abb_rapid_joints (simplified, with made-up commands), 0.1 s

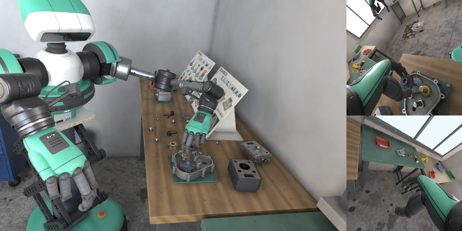R joints 67 48 -26 98 55 -96 20, 578 -299 223, -1 1 -100, 100 8 -1, 58, tips 15 10 125, 24 83 125, 6 84 126, -10 40 66, -22 39 59. L joints 81 38 -60 70 101 -82 -55, 587 156 114, -1 0 -100, -12 99 0, 40, tips 15 -19 124, 24 -73 125, 6 -74 125, -11 -42 56, -22 -42 51. Torso joints 234. Base. Camera 911 -485 574, -49 76 -43, 81 58 10
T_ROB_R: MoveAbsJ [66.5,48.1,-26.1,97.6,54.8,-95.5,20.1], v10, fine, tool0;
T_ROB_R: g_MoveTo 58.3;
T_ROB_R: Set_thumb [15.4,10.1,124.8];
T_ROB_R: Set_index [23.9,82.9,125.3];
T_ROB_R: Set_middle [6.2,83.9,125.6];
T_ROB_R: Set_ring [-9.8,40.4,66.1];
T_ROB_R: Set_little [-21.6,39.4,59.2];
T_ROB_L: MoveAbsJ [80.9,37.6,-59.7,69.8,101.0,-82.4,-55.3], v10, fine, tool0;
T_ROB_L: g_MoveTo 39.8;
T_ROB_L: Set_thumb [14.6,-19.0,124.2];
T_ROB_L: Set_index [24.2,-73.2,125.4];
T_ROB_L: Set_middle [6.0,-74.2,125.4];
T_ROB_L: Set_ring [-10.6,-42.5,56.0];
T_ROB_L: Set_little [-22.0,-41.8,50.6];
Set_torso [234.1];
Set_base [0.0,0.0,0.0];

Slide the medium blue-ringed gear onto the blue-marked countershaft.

T_ROB_R: g_MoveTo 58.5;
T_ROB_R: Set_thumb [15.3,10.3,124.8];
T_ROB_R: Set_index [23.9,83.1,125.3];
T_ROB_R: Set_middle [6.2,83.8,125.6];
T_ROB_R: Set_ring [-9.9,40.1,65.7];
T_ROB_R: Set_little [-21.5,39.4,59.3];
T_ROB_L: MoveAbsJ [80.3,37.6,-59.7,70.4,100.6,-81.5,-55.3], v30, fine, tool0;
T_ROB_L: g_MoveTo 25.1;
T_ROB_L: Set_thumb [16.8,-38.5,120.2];
T_ROB_L: Set_index [22.9,-62.6,123.4];
T_ROB_L: Set_middle [6.4,-64.5,123.0];
T_ROB_L: Set_ring [-10.8,-42.7,55.8];
T_ROB_L: Set_little [-21.6,-41.8,50.5];
Set_base [0.0,0.2,0.0];
